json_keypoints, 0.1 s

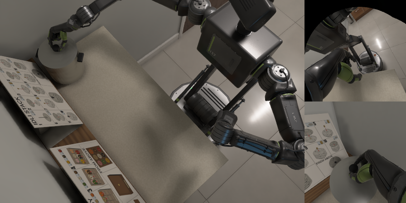R 613 -569 215, 59 25 -77, 48 -87 9, 15, tips 18 26 124, 15 68 125, 6 45 62, -10 43 56, -22 42 50. L 300 230 248, 3 0 -100, 96 27 2, 29, tips 15 -16 124, 15 -77 126, 6 -43 74, -10 -40 66, -22 -39 59. Base. Camera 761 267 1349, -26 -27 -93, -76 65 2
{"right": {"points": [542.5, -599.1, 306.7, 604.9, -554.1, 212.9, 621.9, -584.9, 216.1], "thumb": [18.2, 26.2, 123.9], "index": [14.6, 68.0, 124.7], "middle": [6.1, 45.2, 62.4], "ring": [-9.9, 43.1, 56.0], "little": [-22.0, 42.0, 50.5]}, "left": {"points": [297.4, 230.5, 367.8, 324.0, 236.7, 248.4, 277.0, 223.4, 247.2], "thumb": [14.9, -16.5, 124.5], "index": [14.8, -77.4, 125.6], "middle": [6.3, -43.2, 73.8], "ring": [-10.1, -40.0, 65.9], "little": [-21.6, -38.9, 59.4]}, "base": [0.0, 0.0, 0.000]}

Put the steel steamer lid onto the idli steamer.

{"right": {"points": [542.6, -597.9, 289.7, 606.9, -560.2, 195.2, 616.6, -577.7, 196.9], "thumb": [19.2, 58.2, 111.9], "index": [20.6, 36.9, 112.8], "middle": [6.1, 44.8, 62.6], "ring": [-10.1, 42.5, 55.9], "little": [-21.5, 41.6, 50.6]}, "left": {"points": [297.6, 230.3, 367.8, 324.0, 236.6, 248.4, 277.2, 223.3, 247.3], "thumb": [14.7, -16.3, 124.5], "index": [14.9, -77.3, 125.6], "middle": [6.3, -43.1, 73.8], "ring": [-10.1, -40.0, 65.7], "little": [-21.2, -39.4, 59.1]}, "base": [0.0, -0.1, 0.000]}
